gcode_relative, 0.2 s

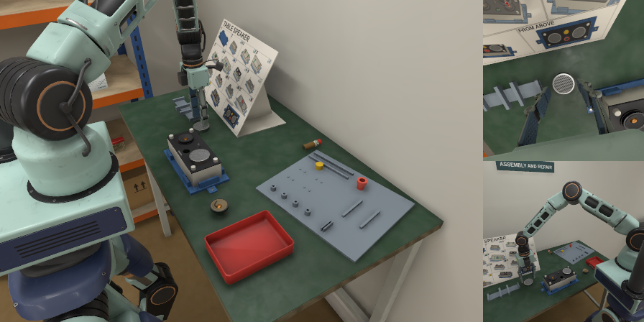R 389 439 52, 0 0 -100, 7 -100 0, 64. Base. Camera 119 -537 635, 31 72 -62, 91 -42 -3

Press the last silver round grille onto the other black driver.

G91 G1 X-0.2 Y0.0 Z-15.0 A0.0 B0.0 C0.0 S71.7
